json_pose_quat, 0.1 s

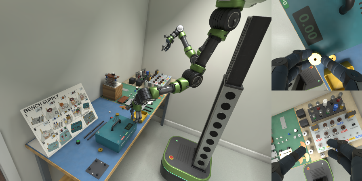R 534 -265 1243, 37 -4 -93, -26 -96 -6, 42, tips 0 -30 145, 12 29 147, -12 29 146. L 438 536 903, -1 3 -100, 86 -50 -2, 15, tips 0 15 145, 12 -17 147, -12 -17 146. Base. Camera 111 1299 1556, 36 -81 -46, -89 -45 9
{"right": {"position": [0.534, -0.265, 1.243], "rotation": [0.006, -0.973, 0.133, -0.190], "gripper": 0.042, "thumb": [0.000, -0.030, 0.145], "index": [0.012, 0.029, 0.147], "middle": [-0.012, 0.029, 0.146]}, "left": {"position": [0.438, 0.536, 0.903], "rotation": [0.015, -0.866, -0.499, -0.005], "gripper": 0.015, "thumb": [0.000, 0.015, 0.145], "index": [0.012, -0.017, 0.147], "middle": [-0.012, -0.017, 0.146]}, "base": [0.000, 0.000, 0.000]}

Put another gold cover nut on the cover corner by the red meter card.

{"left": {"position": [0.438, 0.536, 0.899], "gripper": 0.001, "thumb": [0.000, 0.006, 0.142], "index": [0.012, -0.008, 0.143], "middle": [-0.012, -0.009, 0.144]}}
